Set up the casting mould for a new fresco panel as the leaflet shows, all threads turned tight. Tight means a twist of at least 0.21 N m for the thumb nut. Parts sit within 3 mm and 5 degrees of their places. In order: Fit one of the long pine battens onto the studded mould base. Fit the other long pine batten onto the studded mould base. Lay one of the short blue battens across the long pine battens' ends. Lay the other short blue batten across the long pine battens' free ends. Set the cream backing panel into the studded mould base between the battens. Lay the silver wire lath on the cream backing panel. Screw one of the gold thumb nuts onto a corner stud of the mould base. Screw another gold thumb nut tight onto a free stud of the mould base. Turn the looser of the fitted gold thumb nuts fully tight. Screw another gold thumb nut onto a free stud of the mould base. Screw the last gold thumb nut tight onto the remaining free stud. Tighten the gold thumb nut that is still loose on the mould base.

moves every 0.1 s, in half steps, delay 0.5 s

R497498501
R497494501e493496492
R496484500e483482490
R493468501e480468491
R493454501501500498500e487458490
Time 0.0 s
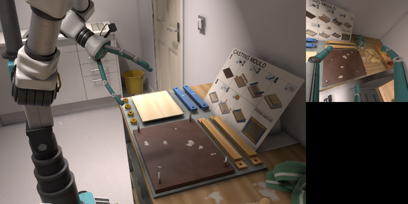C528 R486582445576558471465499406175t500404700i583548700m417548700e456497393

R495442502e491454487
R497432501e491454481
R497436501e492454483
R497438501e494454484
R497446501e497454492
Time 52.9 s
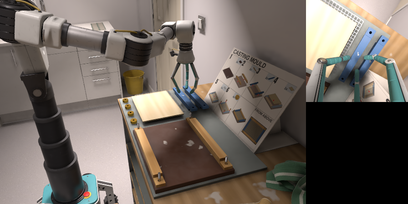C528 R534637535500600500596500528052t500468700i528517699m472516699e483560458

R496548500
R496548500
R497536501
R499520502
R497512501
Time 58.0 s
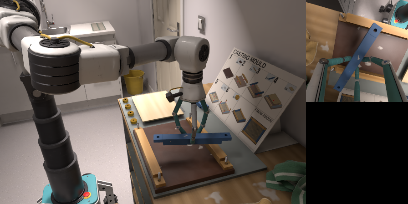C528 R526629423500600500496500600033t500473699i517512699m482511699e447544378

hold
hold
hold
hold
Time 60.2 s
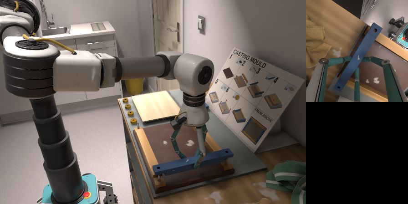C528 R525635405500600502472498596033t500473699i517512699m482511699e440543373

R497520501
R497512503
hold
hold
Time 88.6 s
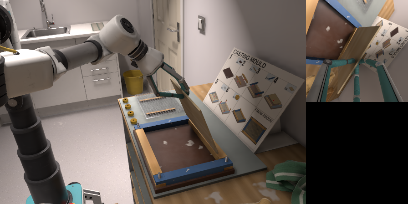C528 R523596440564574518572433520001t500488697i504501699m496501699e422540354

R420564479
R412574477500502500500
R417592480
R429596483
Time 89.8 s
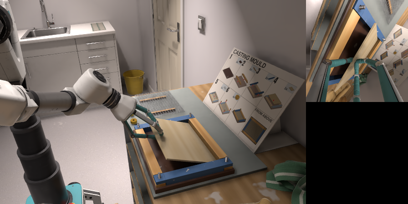C528 R500631434565574517571432519004t500482699i504500698m497500699e411543349

R499500502
R501500503m522488490
R501498503t500515495i487494493m514493493
R501494503t500507498i500502498m499501498
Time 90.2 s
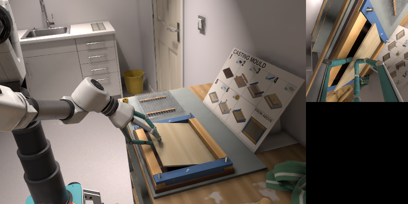C528 R498635433566573518571432519005t500481699i504501698m497501698e411545349

R501492503498500504500t500502500i510507501m489507501
R497492501t500500501i511507502m488507502
R487490499m489505502
R474488495m496502501
R464486492t500501499
R462484491t500501499
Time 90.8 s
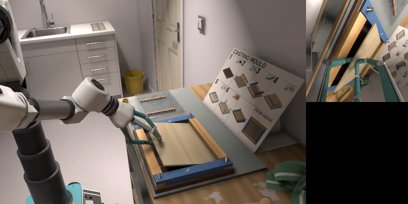C528 R499635434565573518571432519006t500483699i505503697m496503697e411545349

R480478500498498504500
R499472511498498508500
R518466519498498510500
R520468523498498510500
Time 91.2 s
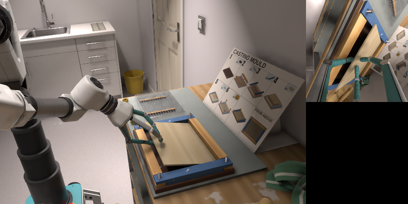C528 R497634433565574517572433519024t500481700i515509699m484509700e410544349

R515476516497498507500
R505486509
hold
hold
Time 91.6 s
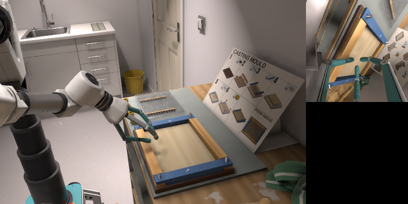C528 R494631433563576517573435520023t500482699i515509699m484509700e408541347

hold
R497496521
R500494544
R501494584e562534533
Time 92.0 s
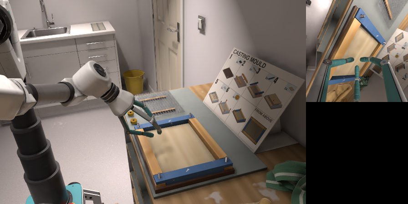C528 R496627435559579517576438522023t500482699i515509699m484509700e410542349

R501492617
R491492643
R477494655
R460496655
R447500654e596574612
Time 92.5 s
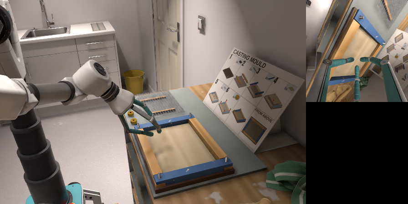C528 R496627437559579517576438522023t500482699i515509699m484509700e412543350

R440504651e588574624
R438508650502500496500e578572637
R439518648502502490500e562582643
R439532643506500483500e540588644
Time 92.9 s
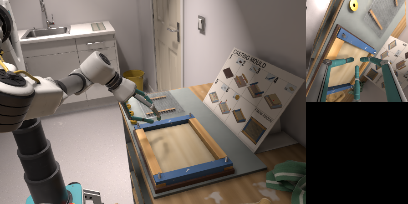C528 R496626459559579517576439522023t500482699i515509699m484509700e430554361

R441546638506500477500e517594640
R446552627508500473500e500590630
R457546603508500477500e492570604
R468534574506500483500
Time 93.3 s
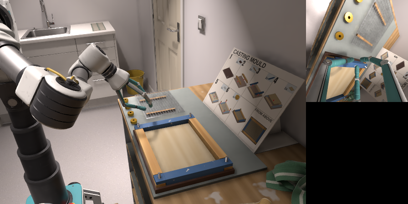C528 R487627485559579517576438522023t500482699i515509699m484509700e446568383

R482518540
R492506516503498495500
R496500505
hold
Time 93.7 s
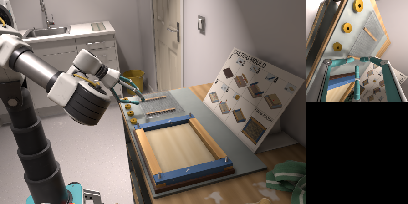C528 R478634509568571519568429519023t500482699i515509699m484509700e452583409

R497498501500500500500
hold
R497500501
R497508501
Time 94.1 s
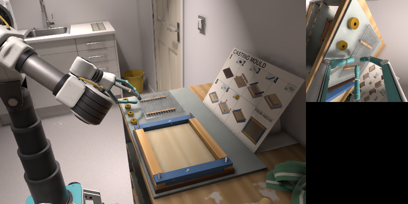C528 R475638519574565520562424517023t500482699i515509699m484509700e451590419

R496520500
R498536499
R498544499e492508494
R502540501
R503530503
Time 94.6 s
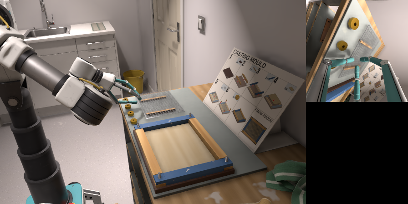C528 R475638519574564521562423517023t500482699i515509699m484509700e450590419

R506516505
R510506507
R530500512t500499500
R548498515
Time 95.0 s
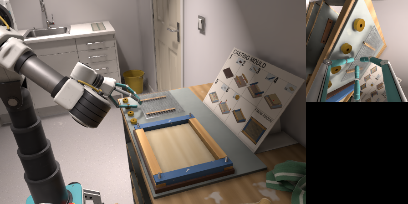C528 R475644519574564521562423517023t500482699i515509699m484509700e449592418

R544498514t500498501
Re509486500
Rt500497501
hold
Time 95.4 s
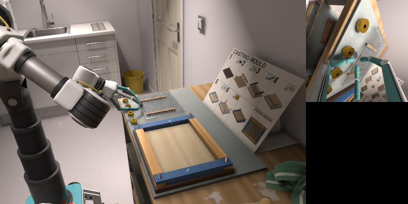C528 R476647519574564521562423517023t500483699i515509699m484509700e449592419

hold
Rt500502500i498499500m503498499
Rt500504500i496498500m505497499
Rt500505500i496498500m505497500
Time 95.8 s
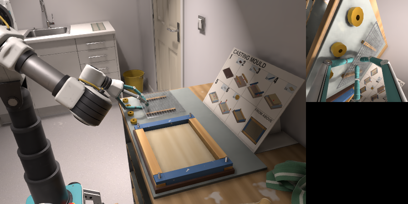C528 R483647521574564521562424517023t500483699i515509699m484509700e450591419

Rt500499500i496498500m504498500
Rt500499500i496497500m504498500
Ri496497500m504497500
Ri496497500m504497500
Ri496497500m504497500
